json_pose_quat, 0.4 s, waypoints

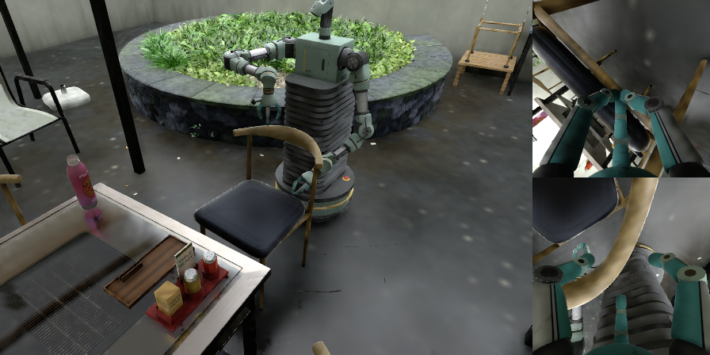R 412 -86 802, 0 0 -100, -84 -54 0, 86, tips 0 -50 147, 44 26 147, -44 26 147. L 445 132 419, 67 -37 -64, -57 31 -76, 0, tips 0 6 147, 7 -5 147, -7 -5 147. Base. Camera 1822 1009 1660, -64 -51 -57, -62 79 -1
{"right": {"position": [0.412, -0.086, 0.802], "rotation": [0.000, 0.877, -0.480, 0.002], "gripper": 0.086, "thumb": [0.000, -0.050, 0.147], "index": [0.044, 0.026, 0.147], "middle": [-0.044, 0.026, 0.147]}, "left": {"position": [0.445, 0.132, 0.419], "rotation": [0.215, -0.464, 0.779, -0.362], "gripper": 0.000, "thumb": [0.000, 0.006, 0.147], "index": [0.007, -0.005, 0.147], "middle": [-0.007, -0.005, 0.147]}, "base": [0.000, 0.000, 0.000]}

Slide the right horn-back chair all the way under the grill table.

{"right": {"position": [0.412, -0.086, 0.772], "gripper": 0.060, "thumb": [0.000, -0.037, 0.147], "index": [0.033, 0.019, 0.147], "middle": [-0.033, 0.019, 0.147]}, "left": {"position": [0.463, 0.134, 0.419], "rotation": [0.217, -0.466, 0.778, -0.361], "thumb": [0.000, 0.001, 0.145], "index": [0.003, -0.001, 0.144], "middle": [-0.002, -0.001, 0.144]}}
